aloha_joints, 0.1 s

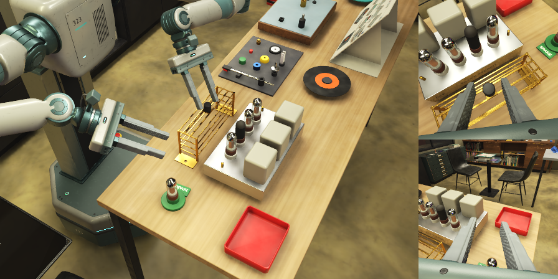R joints -23 103 24 136 -134 31 71, 597 -326 249, 83 36 -42, 32 -93 -16, 44. L joints 85 20 -76 124 -122 93 72, 577 -42 149, 53 -26 -81, -44 -90 0, 48. Torso joints 645. Base. Camera 1019 -884 1048, -30 59 -75, 89 46 0
[1.485, 0.344, -1.326, 2.161, -2.138, 1.625, 1.265, 0.38, -0.397, 1.793, 0.426, 2.370, -2.346, 0.537, 1.244, 0.35, 0.645, 0.000, 0.000, 0.000]

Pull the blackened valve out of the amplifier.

[1.541, 0.384, -1.260, 2.192, -2.039, 1.659, 1.254, 0.38, -0.432, 1.620, 0.427, 2.369, -2.418, 0.538, 1.322, 0.35, 0.645, 0.000, 0.000, 0.000]
